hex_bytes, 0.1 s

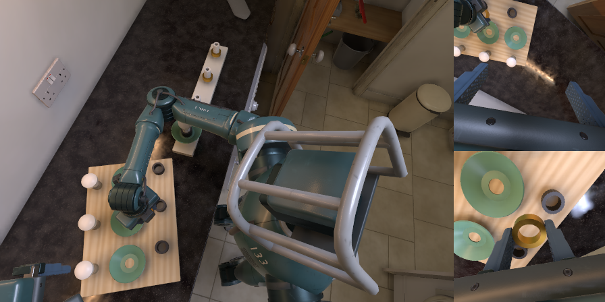R -192 792 119, -1 100 -2, 61 2 79, 43. L -212 428 -80, 0 100 0, 13 0 -99, 110. Base. Camera 903, 6 92 39, 100 -7 0

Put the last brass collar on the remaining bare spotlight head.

8F390A7B27FF7FE843AA3800800800800800800000800800800
